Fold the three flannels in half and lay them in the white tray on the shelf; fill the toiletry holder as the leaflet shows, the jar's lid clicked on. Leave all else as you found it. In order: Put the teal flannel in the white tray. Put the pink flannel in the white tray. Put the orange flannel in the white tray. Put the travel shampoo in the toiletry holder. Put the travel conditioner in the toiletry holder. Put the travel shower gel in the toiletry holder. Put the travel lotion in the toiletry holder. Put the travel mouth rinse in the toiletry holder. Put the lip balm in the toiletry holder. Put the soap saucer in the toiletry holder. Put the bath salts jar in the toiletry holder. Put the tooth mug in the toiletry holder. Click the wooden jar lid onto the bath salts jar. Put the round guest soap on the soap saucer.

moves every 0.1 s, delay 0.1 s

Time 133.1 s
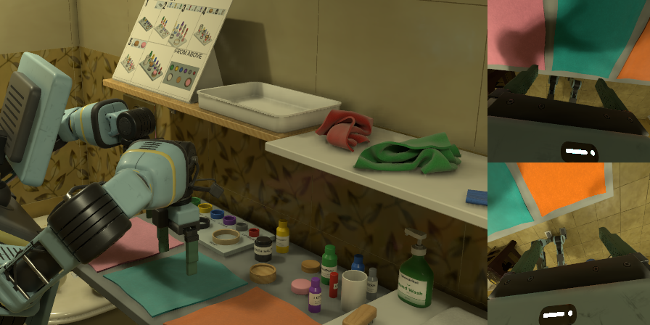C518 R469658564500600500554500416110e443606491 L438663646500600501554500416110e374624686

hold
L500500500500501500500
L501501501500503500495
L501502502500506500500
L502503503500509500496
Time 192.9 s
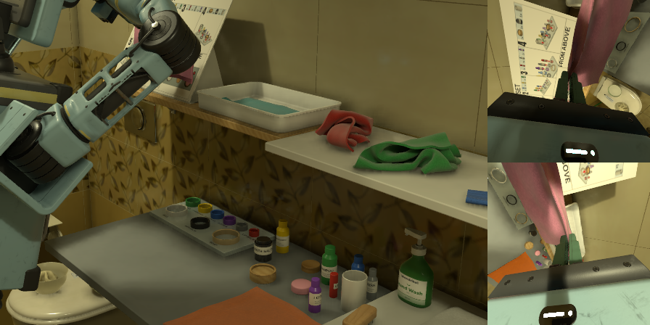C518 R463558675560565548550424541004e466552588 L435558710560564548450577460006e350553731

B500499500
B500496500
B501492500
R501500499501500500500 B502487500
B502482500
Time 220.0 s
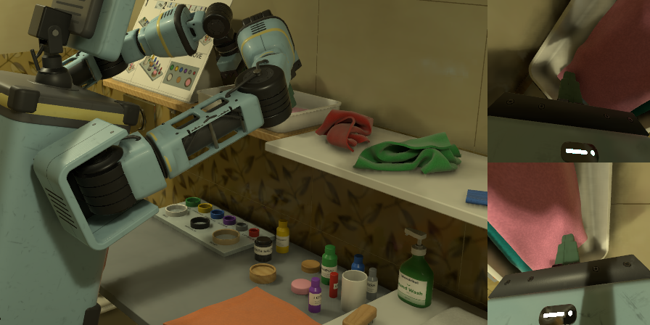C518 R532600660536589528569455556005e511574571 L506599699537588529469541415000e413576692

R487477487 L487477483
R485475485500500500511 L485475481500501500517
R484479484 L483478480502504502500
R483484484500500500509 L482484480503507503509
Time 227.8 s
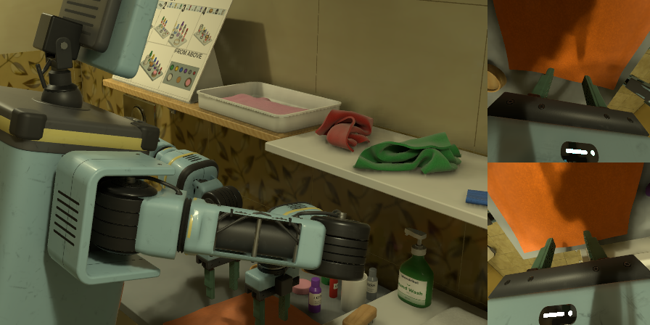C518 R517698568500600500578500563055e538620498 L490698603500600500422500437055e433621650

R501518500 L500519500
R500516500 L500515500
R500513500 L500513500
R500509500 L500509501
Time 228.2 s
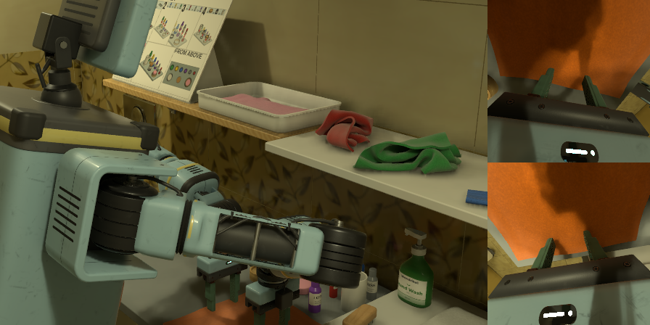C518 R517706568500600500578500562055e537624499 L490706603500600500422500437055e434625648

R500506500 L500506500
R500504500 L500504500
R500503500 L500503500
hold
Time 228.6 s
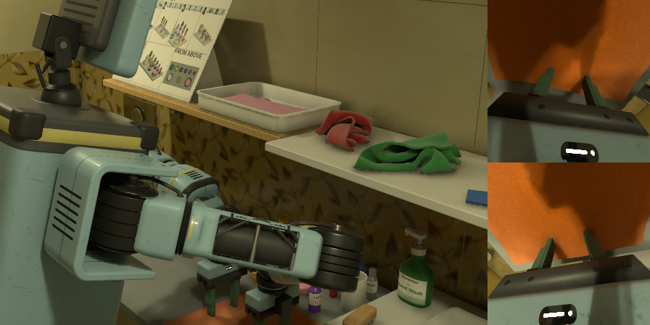C518 R517709568500600500578500563055e536625499 L490708603500600500422500437055e434626648

hold
R500502500500500500492 L500503500500500500492
hold
hold
hold
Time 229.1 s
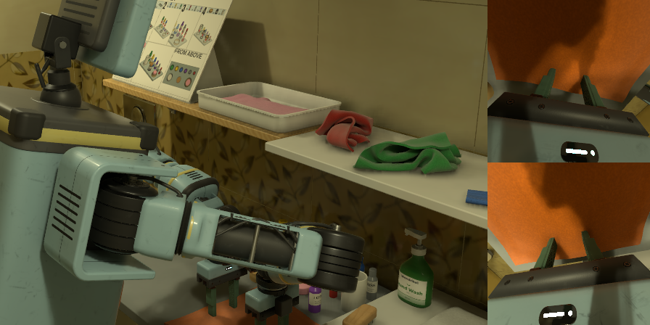C518 R517709568500600500578500563048e536625499 L490708603500600500422500437049e434626648

R500501500500500500493 L500503500500500500493
hold
hold
R501502500500500500493 L500503500500500500492
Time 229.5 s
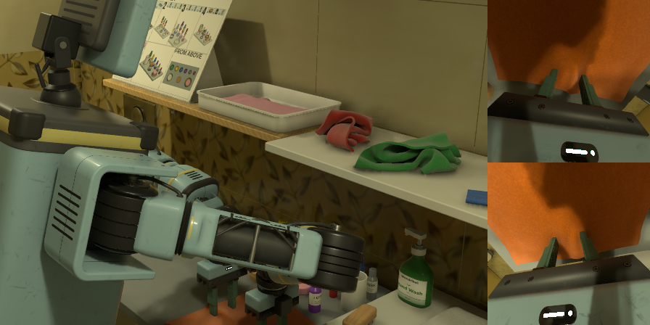C518 R517709568500600500578500563042e536625499 L490708603500600500422500437043e434626648

hold
hold
hold
R500501500500500500493 L500503500500500500492
hold
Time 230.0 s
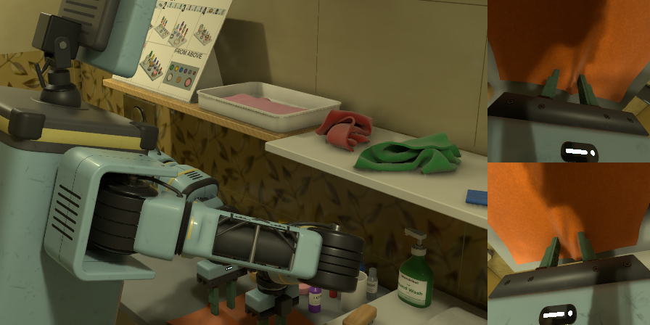C518 R517709568500600500578500563035e536625499 L490708603500600500422500437036e434626648

hold
hold
R501502500500500500492 L500503500500500500493
hold
hold
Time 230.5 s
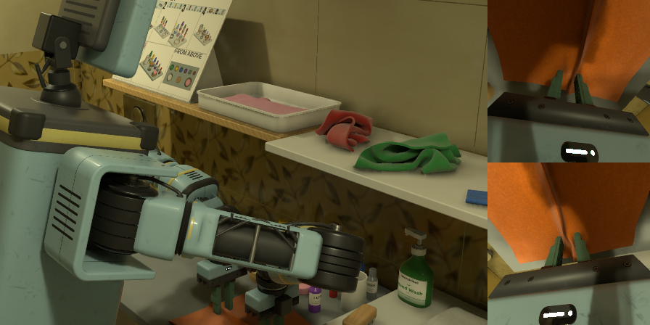C518 R517709568500600500578500563022e536625499 L490708603500600500422501437023e434626647

hold
R500502499500500500493 L500503500500500501492
hold
hold
hold
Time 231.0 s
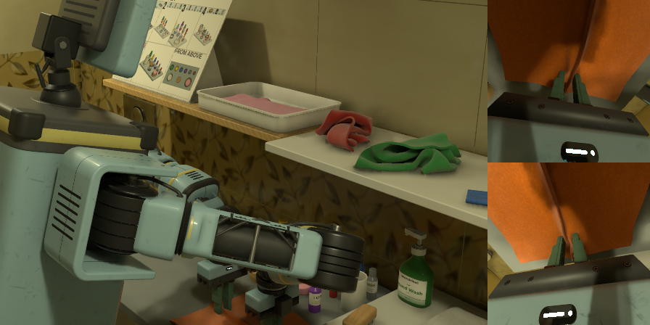C518 R517709568500600501578499563016e536625499 L490708603500600500422500437017e434626647

R500502499499500500492 L500503501500500500492
hold
hold
hold
R501502499500501500495 L500503500500500500495
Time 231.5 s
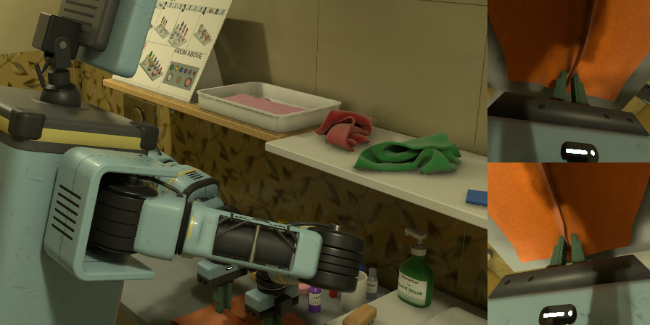C518 R517709568500600500578500563011e536625499 L490708603500600500422500437011e434626647

hold
R501502499
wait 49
R501500499e501496501 L500501500
R501497499 L500498500
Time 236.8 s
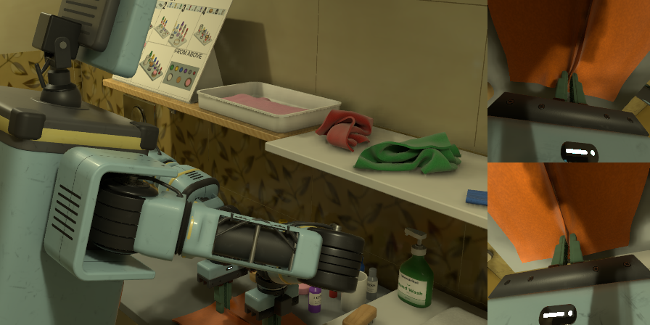C518 R517709569500600500578500562007e536625499 L490708603500600500422500437006e434626647

R501494499 L499494501
R501489499 L499490501
R501486499 L499486501
R501484499 L499483501500500500500
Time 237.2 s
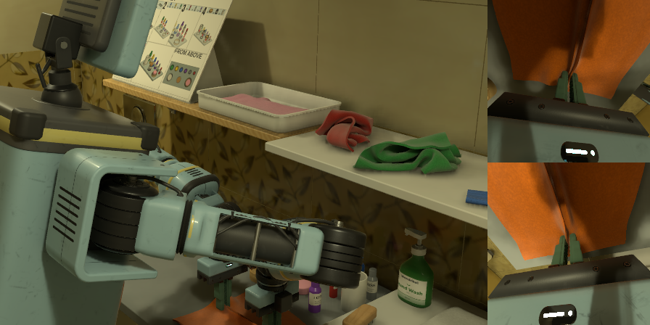C518 R517706569500600500578500563007e537623499 L490706602500600500422500437006e434625648

R500481499 L499481500
R500477498499500500500 L499478500
R500474498 L498474500e500483505
R500472498 L497472499e500481505
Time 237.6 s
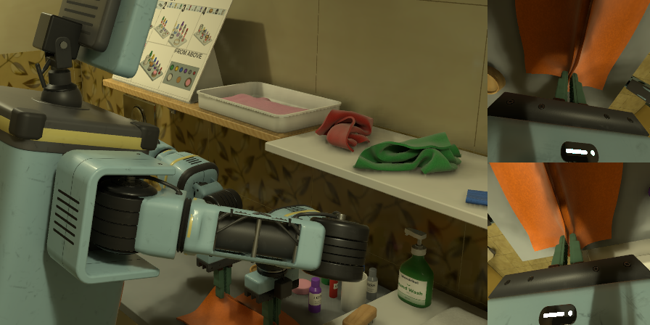C518 R517697568500600500578500563007e538619498 L490697602501600500422500437006e433621650

R499471497 L497471499
R498470498 L498470499
R499469498e502482497 L497470500
R499468498 L497469500
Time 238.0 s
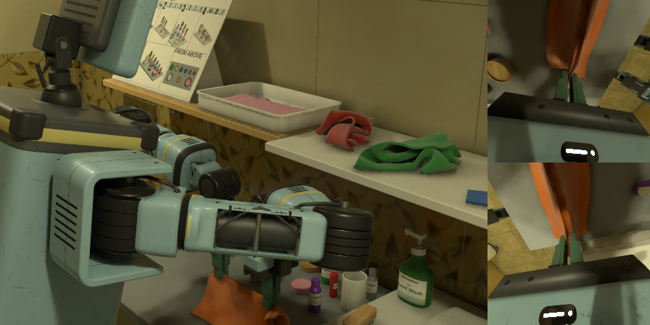C518 R516684568500600500578500563007e539613496 L489684602501600500422500437006e433613652

R498467499500500499500 L497467500501500500500
R497465499501500498500 L496465501502500499500
R496461501502500496500 L495462504503500497500e494475505
R496459503503501496500 L494459505503500496500e493472505
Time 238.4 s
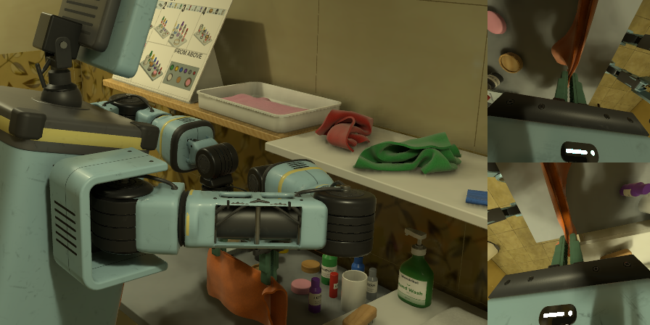C518 R515670568501600502578498563007e540606494 L488670602502600501422502437006e432605654

R496458504503501495500 L494457505504500496500
R495457504503500495500e499476503 L494458505504500496500
R495456504503500495500e498474503 L495457506504500496500
R495457504503500495500e497475504 L494457506504500496490
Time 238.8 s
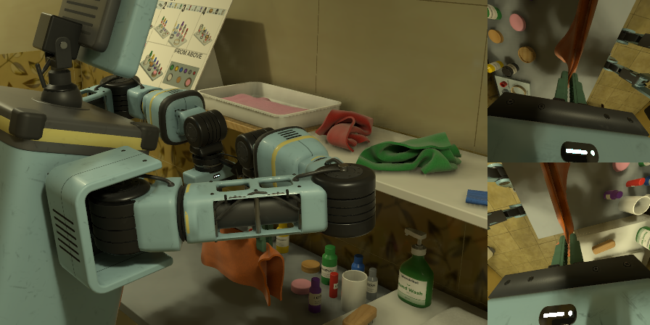C518 R513651570508599507577489562007e539596495 L486651603509599506422511438006e428593656

R496456505504500494500 L494456507505500495500
R496457506504500494500 L495457508505500495500
R497457509505500493500 L496457510506500494500
R498456511506501492500 L496457512507500493500e485473500
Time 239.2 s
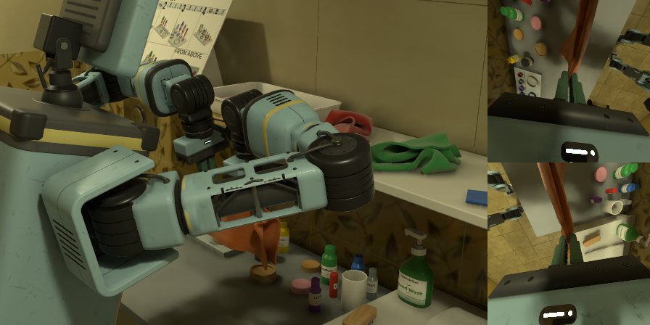C518 R510632572516598513576480562007e538586497 L483632606516598512424521439005e423583657

R499456512507501491500 L497457514508500491500e483472499
R499456513507500490500 L498457515508500490500
R499457514507500489500 L498457516508500491500
R499457514508501490500e488473507 L498457516509499491500
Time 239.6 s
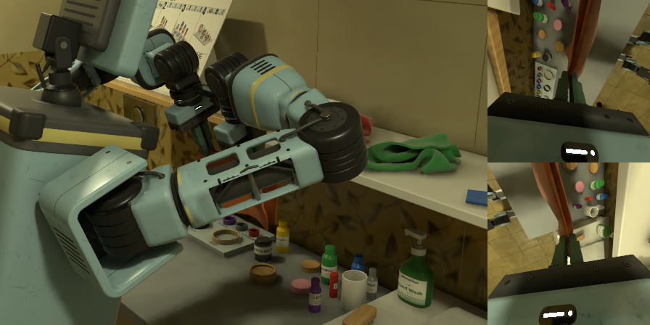C518 R509613577528593523573464559007e534575500 L482613611529593522427536442005e416572657

R499456514508501490500 L498456516509499490500
R500456513508500490500 L499456515508500490500
R501457513507500490500 L500458515508500491500
R504457513507501490500 L503458515508500491500
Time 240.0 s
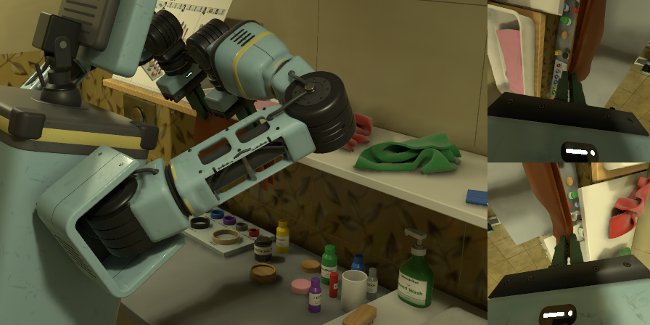C518 R509594584541585534566447553007e529565504 L481594618542585532434553447005e409564657

R507459513507501491500 L507459515508500492500e488484495
R510461512506500492500 L510461514507499492500
R513462511506500492500 L512462513507499492500
R515462511506501492500e491487500 L513463512506500492500
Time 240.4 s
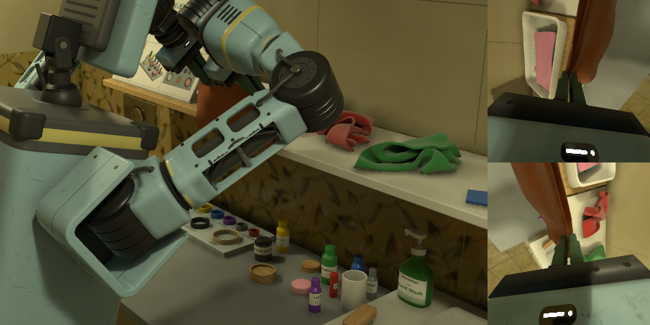C518 R511576590551576541559435548007e525558506 L484576623551576541441566453005e405557654

R514467510505501493500e491487499 L513467511506500493500
R511472508505500494500 L511472510505500494500
R509479505504500495500 L508480508504500496500
R507486503 L506487505503500497500
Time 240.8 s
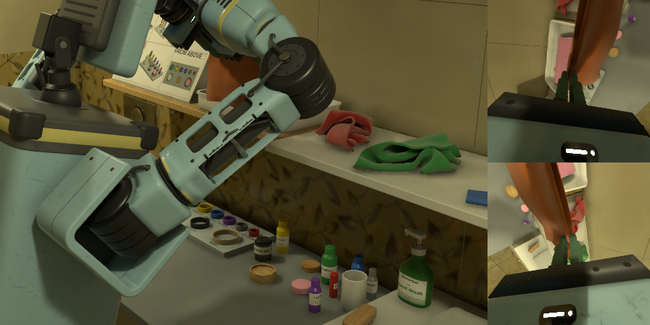C518 R516562594557567547552426542007e521553506 L489562628558567546448574458005e405553652

R504493502501501498500 L503494503
hold
hold
hold
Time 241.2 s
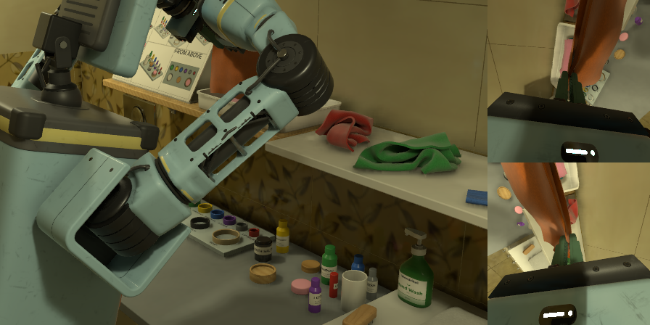C518 R518558595559565548550424540007e521552507 L490558629560565547450576460005e405553651

hold
R501500499
B501504500
B503510500
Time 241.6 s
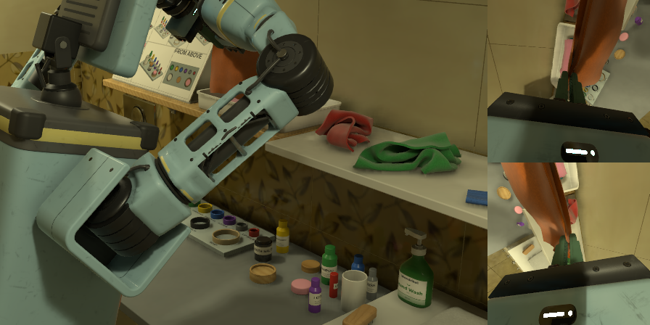C518 R518558595559564548550424540007e521552507 L490558629560564547450576460005e405553651

B506516500
L499500505500499500500 B508521500
B509526500
B511530500
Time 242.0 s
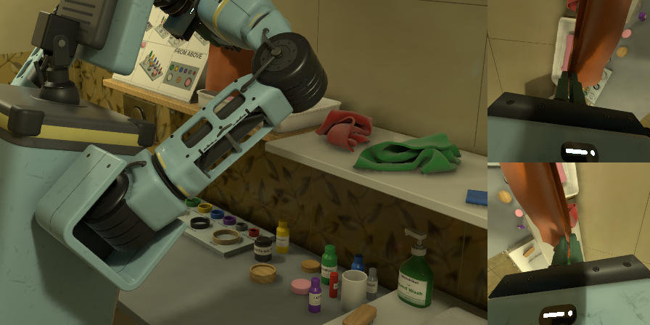C518 R515558601559564548550423540007e518552513 L488558635560565548450576460005e403552657

B512532500
B512533499
B512534499
B512533500
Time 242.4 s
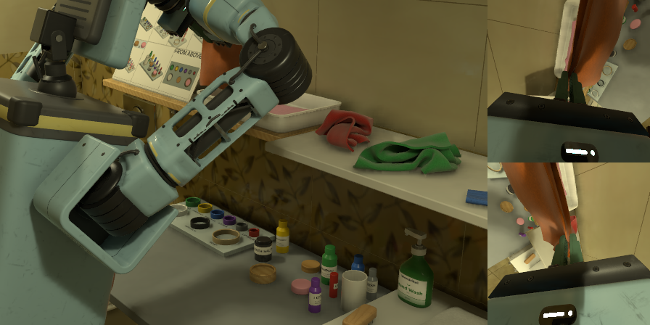C518 R511558615559564548550424540007e514552527 L483558649560565548450576460005e398552671

B511531500
B510528500
B508524500
B507519500
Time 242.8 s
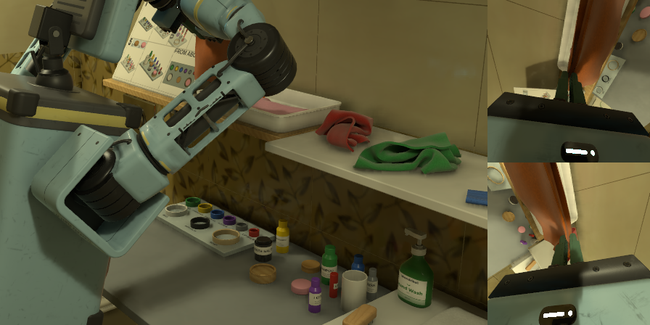C518 R506558630559564548550424540007e509552541 L478558664560565547450576459005e393552685

B505514500
B503507500
hold
L501500499
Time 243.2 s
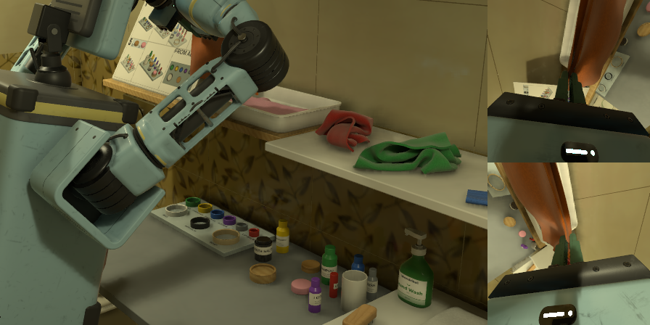C518 R503558637560565548550424540007e507552548 L476558670560565547450576459005e391552692

hold
hold
hold
hold
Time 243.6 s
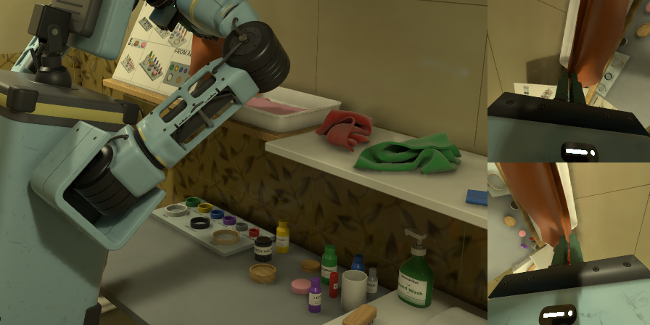C518 R504558635559564548550424540007e507552547 L477558669560565548450576460005e391552691

hold
hold
R500500500500500500500 L500500500500500500500
hold
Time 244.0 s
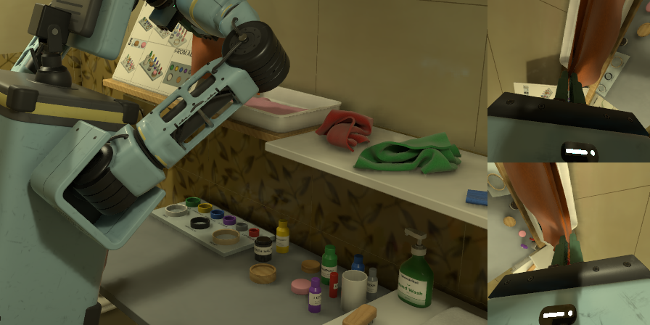C518 R504558636559564548550424540007e507552548 L477558670560565547450576460005e391553692

hold
hold
hold
hold
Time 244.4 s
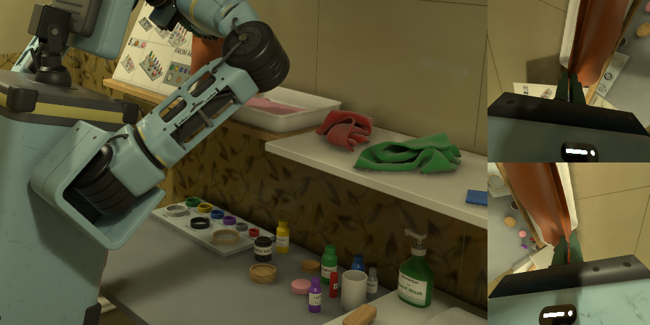C518 R504558636559565548550424540007e507552548 L476558670560565547449576459005e391553692

hold
hold
hold
hold
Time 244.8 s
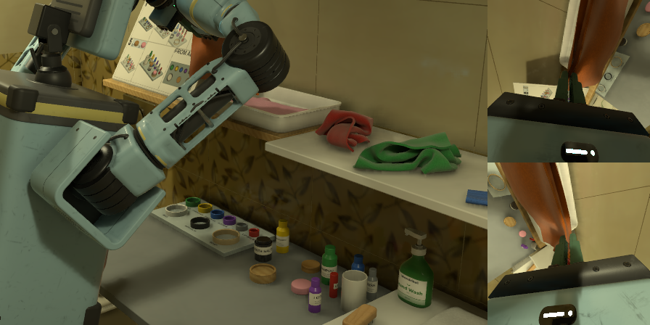C518 R504558636559565548550424540007e507552548 L477558670560565547449576459005e391553692

hold
hold
hold
hold
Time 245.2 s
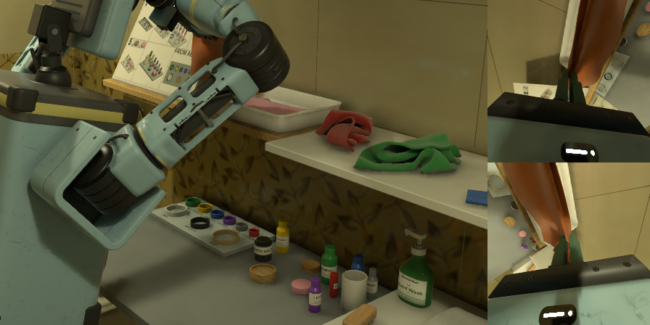C518 R504558636559565548550424540007e507552548 L477558670560565547449576459005e391553692

hold
hold
hold
hold
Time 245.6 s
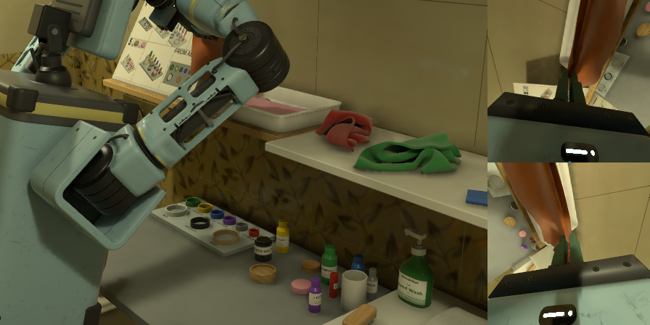C518 R504558636559565548550424540007e507552548 L477558670560565547449576459005e391553692

hold
hold
hold
R501500500 L500500501
R506500503 L505500504
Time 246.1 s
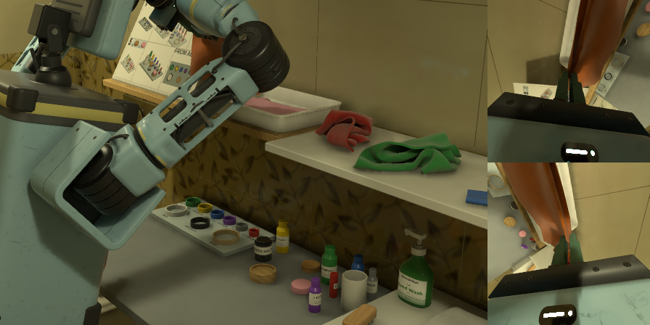C518 R504558636559565548550424540007e507552548 L477558670560565547449576459005e391553692

R512499508 L511499510
R521499516 L520500518
R529499522 L528500524
R535499525 L532499528
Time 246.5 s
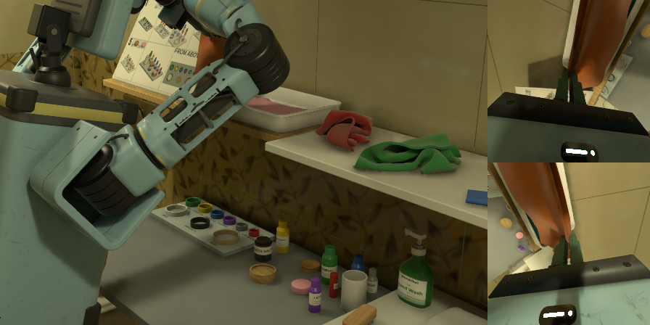C518 R510558641559565548551424541007e507554550 L483558675560565547449576459005e394554692

R536499525 L533499529
R535500525e497504516 L532501528e517504494
R534502524500501500500 L531502528501499500500e516503492
R533503523499501500500 L530503527500499501500
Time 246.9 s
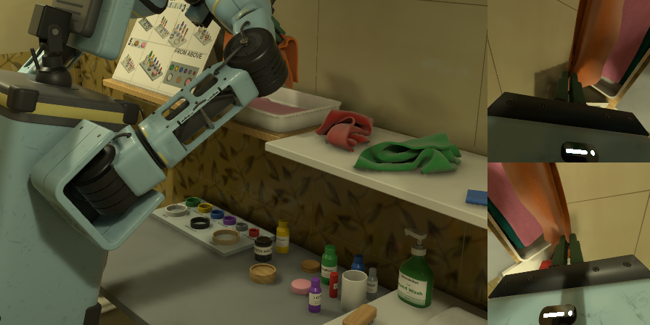C518 R525558652558565548551424541007e507556557 L498558687559566547449575459005e401557690

R532505523499500501500 L529505526499499501500
R529510521498500502500 L526511524499499502500
R524512517498501501500 L522513521
R517516511499501501500 L514516515500499501500
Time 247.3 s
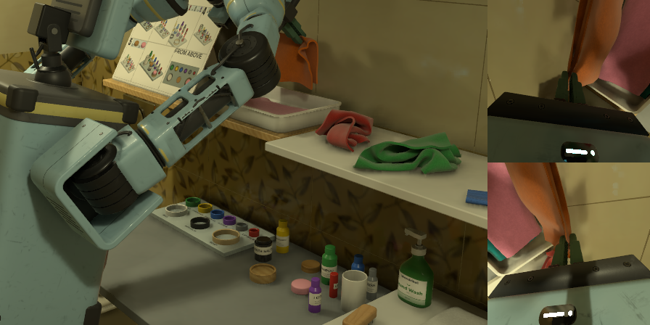C518 R538562662556569546553427543007e504559567 L510562696557569545447573457005e411559685

R511518506499501501500 L508519509499500502500
R507516502499501501500 L504516506499500502500
R505511501 L502512504
R503506500
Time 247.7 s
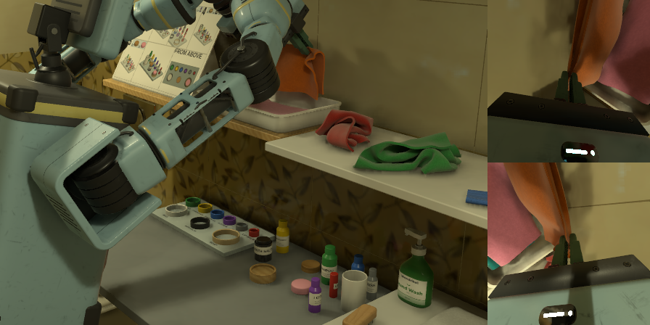C518 R541569665555571545555429544007e505563571 L514569699556571544445571456005e414563684

hold
L499500502
hold
R502500498
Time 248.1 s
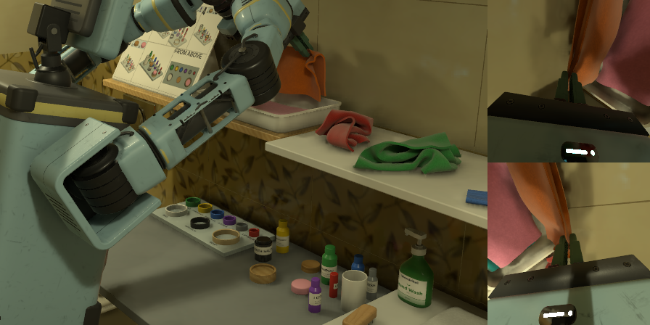C518 R541570665555570545555429544007e505564571 L514570700556570544445571456005e414564685

L499500502
hold
hold
hold
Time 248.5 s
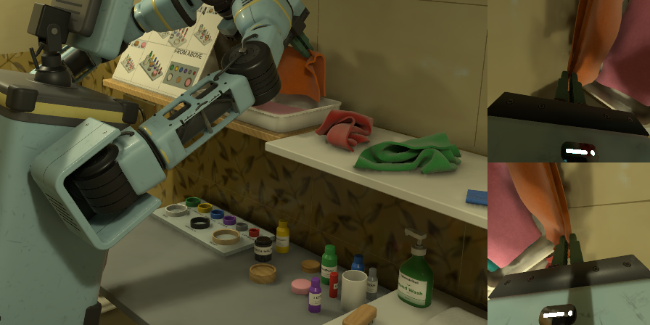C518 R541570665555570545555429544007e505564571 L514570700556570544445571456005e414564685

hold
hold
hold
hold
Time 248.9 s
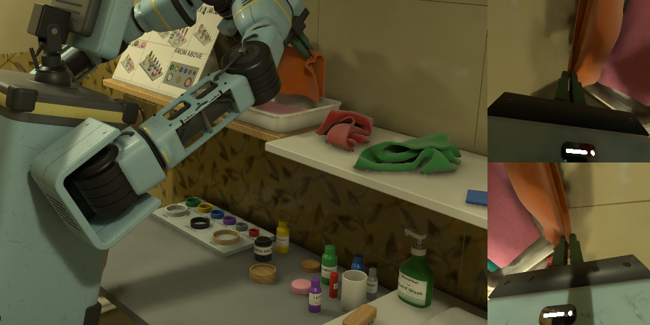C518 R541570665555570545555429544007e505564571 L514570700556571544445571456005e414564685

hold
hold
hold
hold
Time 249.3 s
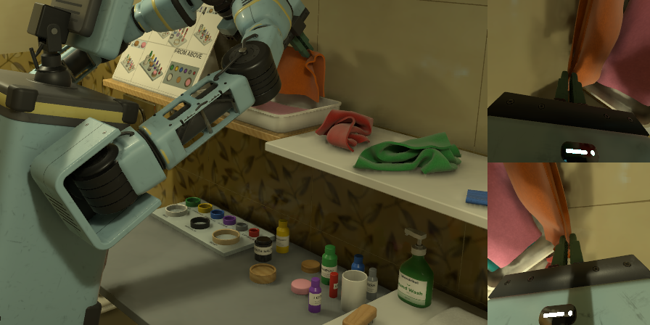C518 R541570665555570545555429544007e505564571 L514570700556570544445571456005e414564685

R502503499499501500500 L499504502500499501500
R501508499 L499508501
R500513498499500501500 L499513500499499501500
R498515497498500502500 L497516499498500502500
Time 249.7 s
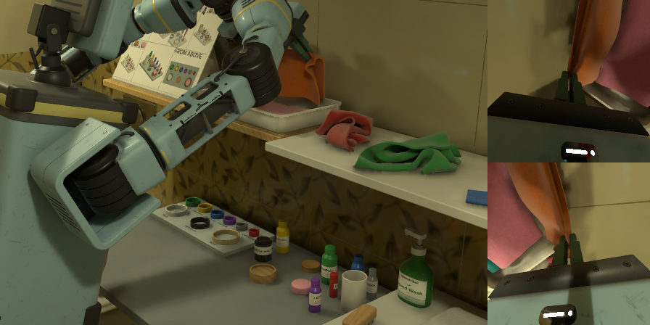C518 R541572665555571544555430544007e506565571 L514572699555571544445570456005e415565685

R495514495497501503500 L494515496498500503500e495503506
R492512492497501503500e503500494 L490512493498499504500e494500505
R489511490497500503500 L488510492497499504500e496500504
R489509489497500504500 L488509491497500504500e495501505
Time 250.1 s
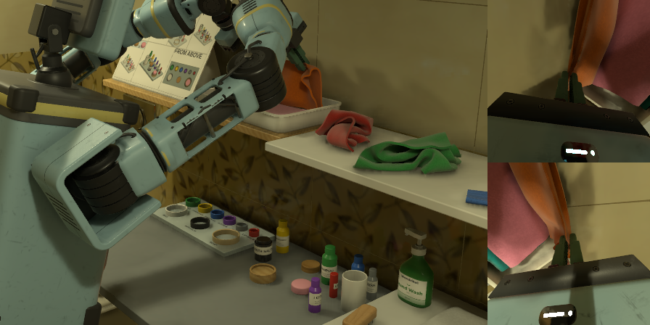C518 R538578663552575542558434547007e508566569 L511578697552575542442566453005e413567688

R489510490496500505500 L488509491496500504500e495499504
R489511490496500505500 L487511491496500505500e496500504
R488508489496500504500 L487509491496500505500e495501504
R488509489496501504500 L487510490496500505500
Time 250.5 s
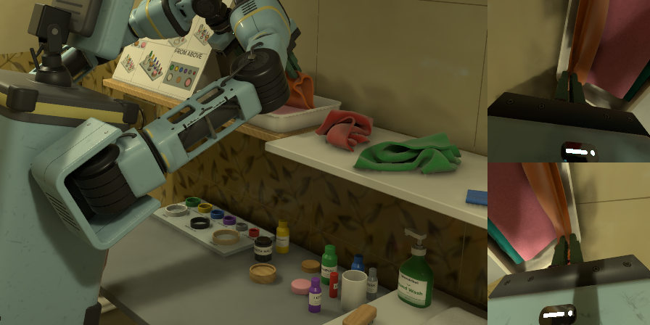C518 R533582659547580538562440550007e509567566 L506582693547580537438560450005e411567690

R488508489496501505500 L487507490497500505500
R488509489496500505500 L487508491496499506500
R488508489496500505500 L487509491496499506500
R489508489495500505500 L487509490496500505500
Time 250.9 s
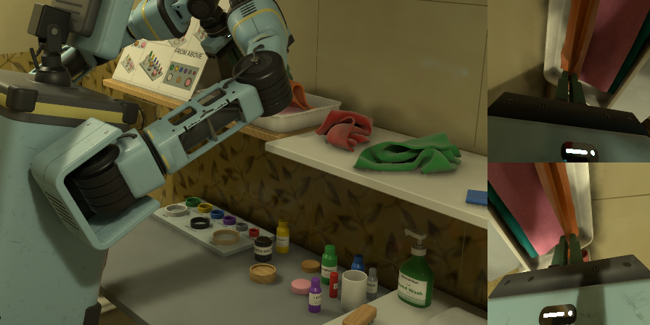C518 R528586654541585534566447553007e511567565 L500586689541585533434553447005e409567691

R489510490495500505500 L487510491496500505500
R489511491496501505500 L488510493496500505500
R491511492496501505500 L490511493496500505500
R493511492496500504500 L492512494497500505500
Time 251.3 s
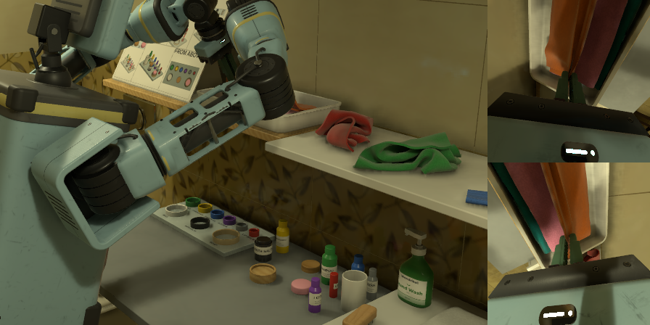C518 R523590651535589528570455556007e512569564 L495590685536589528430545444005e408569693

R494512493497500503500 L493512495497499504500
R496511495498500503500 L494511496498499503500
R497509497 L496509498499500502500
R498506497 L497507499
